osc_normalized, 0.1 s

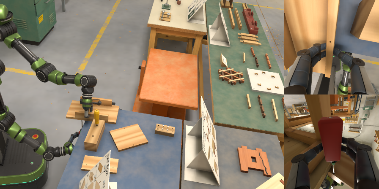R 533 -226 617, 74 65 15, -66 75 -2, 35, tips 0 -26 143, 12 27 147, -12 26 146. L 579 -239 834, 5 11 -99, -26 -96 -12, 9, tips 0 10 142, 12 -16 146, -12 -16 147. Base. Camera 554 -1557 2108, 20 74 -64, 98 -18 9

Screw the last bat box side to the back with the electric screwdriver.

[0.001, 0.006, 0.001, 0.000, 0.000, 0.000, 0.68, 0.000, 0.000, 0.000, 0.000, 0.000, 0.000, 0.000, 0.000, 0.000, 0.000, 0.000, 0.000, 0.000, 0.000, 0.000, 1.00, 0.000, 0.000, 0.000, 0.000, 0.000, 0.000, 0.000, 0.000, 0.000, 0.000, 0.000, 0.000]
